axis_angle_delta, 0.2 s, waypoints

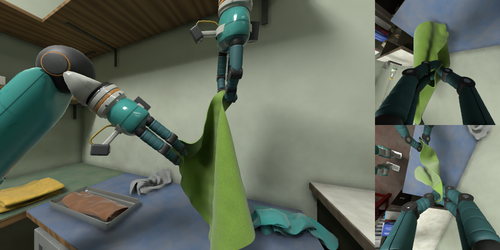R 483 83 1182, 21 10 -97, 89 38 23, 0, tips 0 -3 145, 12 5 148, -12 2 146. L 431 181 1055, 55 -53 -64, 62 78 -12, 0, tips 0 6 146, 12 -4 147, -12 -4 147. Base. Head 26 0. Camera 189 39 1117, 90 43 0, 43 -90 0

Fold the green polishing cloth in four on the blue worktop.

right position: 0.9 -0.4 -0.4; rotation: 0.09 -0.19 0.98 7.2; thumb: 0.0 2.2 -1.3; index: 0.0 -1.9 -1.1; middle: 0.0 -1.6 -0.8
left position: -0.9 -0.1 1.0; rotation: 0.12 0.94 0.31 5.9; thumb: 0.0 -2.2 -1.3; index: 0.0 1.8 -0.9; middle: 0.0 1.9 -0.9
base: 0.0 0.0 0.0
